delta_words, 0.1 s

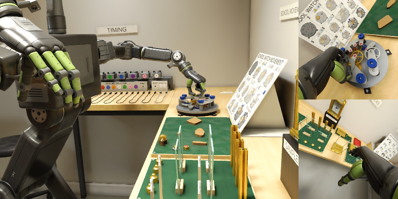R -178 89 472, 0 100 0, 93 0 -36, 96, tips 15 -12 123, 21 106 124, 4 106 125, -13 107 122, -28 104 102. L 220 295 1345, 3 100 -5, -76 5 64, 3, tips 17 -34 106, 18 -58 108, 6 -45 62, -10 -43 56, -22 -42 51. Base. Camera 344, -1 21 98, 100 5 0

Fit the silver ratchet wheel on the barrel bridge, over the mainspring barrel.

R right 0 L right 0 tipaway 0 close 2t500500500i500500500m500501501r500500500l501501501 B500500500
